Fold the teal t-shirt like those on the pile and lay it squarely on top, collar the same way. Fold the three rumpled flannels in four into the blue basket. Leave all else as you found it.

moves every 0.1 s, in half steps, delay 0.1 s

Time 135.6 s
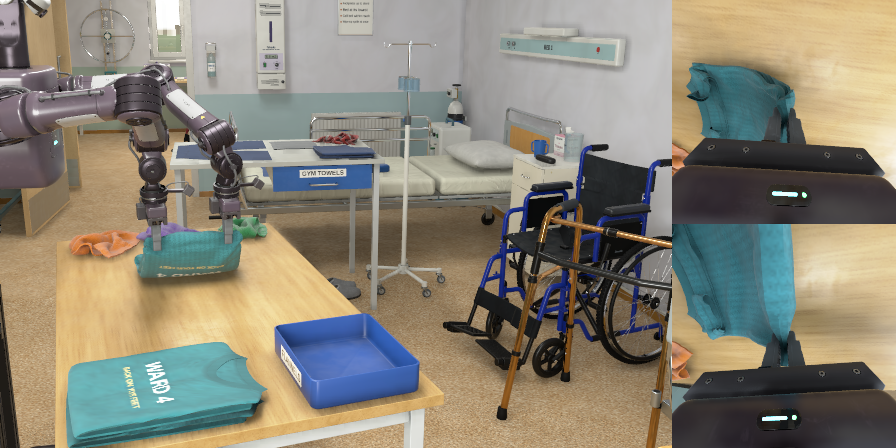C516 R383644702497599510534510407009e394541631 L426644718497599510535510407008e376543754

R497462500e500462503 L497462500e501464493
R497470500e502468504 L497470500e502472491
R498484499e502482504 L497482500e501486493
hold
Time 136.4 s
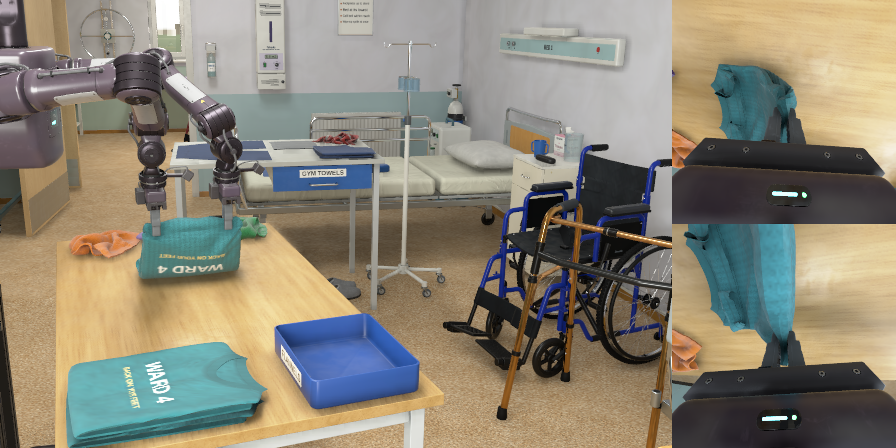C516 R383635702497599510534511407009e395531631 L427635718496599510535510407008e376534754

hold
L497498500
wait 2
R495486506 L495486506
R492472514497500500500 L492470514498500499500
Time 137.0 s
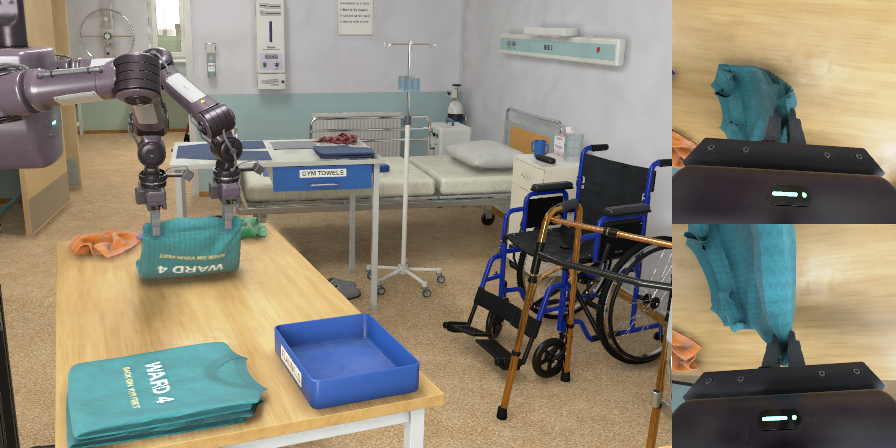C516 R383635703497599510534511407009e395531631 L426635718496599510535511407008e376534754

R488456521496500499500 L488454521497500498500
R486444527496500499500 L485444526
R488440529496498499500 L486440527496500499500
R487440526496498499500 L487440526
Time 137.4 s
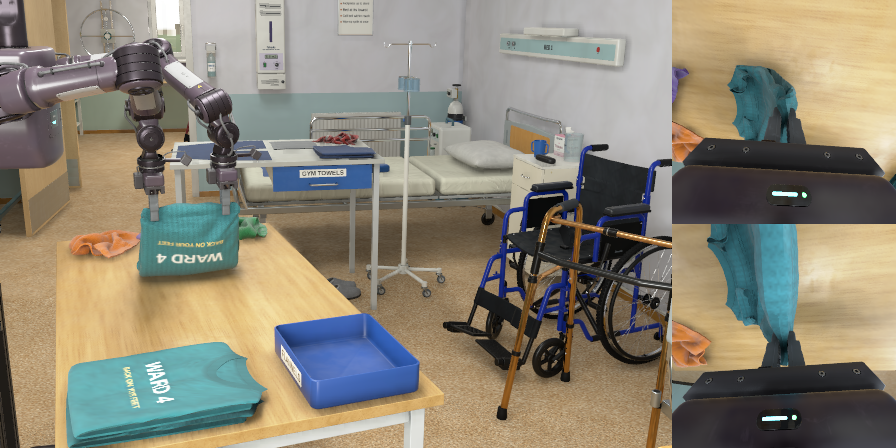C516 R381625707497600508534508406009e394526635 L424625723498600508535508407008e374528761

R490438523496500499500 L489438524497500500500
R491438521 L490438523496500499500e481460528
R491440518496498499500 L490438523e478454521
R491438518e480448522 L488438521498498499500e478454516
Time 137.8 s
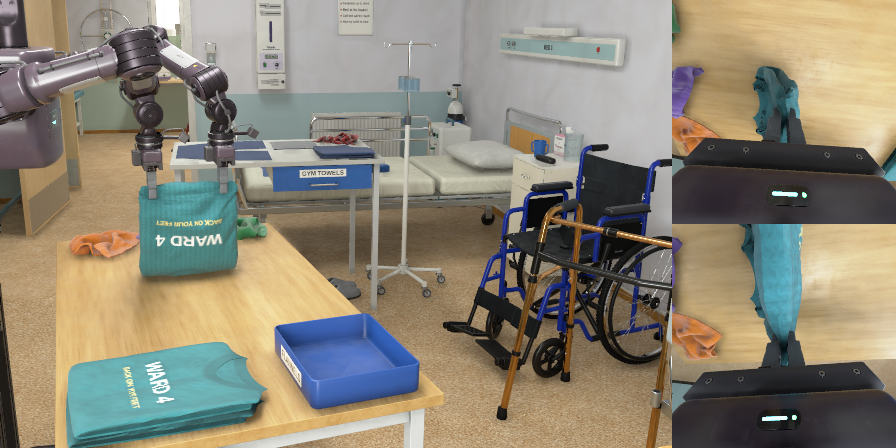C516 R379612713498600505535505406009e392519640 L423612729498600505535505406008e370519770

R491438518497496498500e474438520 L490438520496496499500e479462517
R491438518497496498500e476450517 L490438520496496499500e476462514
R492438517e476456514 L491436521498496499500e474456507
R495436513496496499500e469446514 L492436519498496499500e477462507
